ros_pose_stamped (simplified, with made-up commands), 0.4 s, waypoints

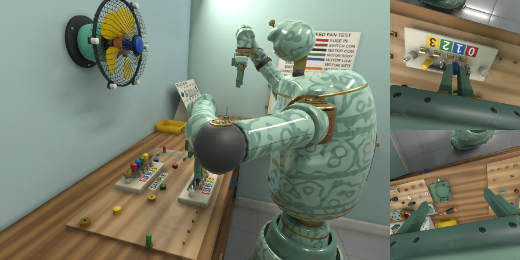R 333 -250 322, 0 0 -100, 0 100 0, 110. L 396 214 73, 1 0 -100, 0 100 0, 11. Base. Camera 250 873 426, 23 -93 -30, -96 -26 6
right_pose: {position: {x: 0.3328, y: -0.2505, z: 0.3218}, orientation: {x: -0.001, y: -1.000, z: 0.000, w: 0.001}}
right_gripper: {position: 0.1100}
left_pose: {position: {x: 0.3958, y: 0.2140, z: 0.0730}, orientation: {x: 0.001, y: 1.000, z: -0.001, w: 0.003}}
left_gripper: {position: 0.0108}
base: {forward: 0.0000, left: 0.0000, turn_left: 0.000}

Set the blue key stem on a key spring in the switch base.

left_pose: {position: {x: 0.3963, y: 0.2139, z: 0.0725}, orientation: {x: 0.001, y: 1.000, z: -0.001, w: 0.003}}
left_gripper: {position: 0.0258}
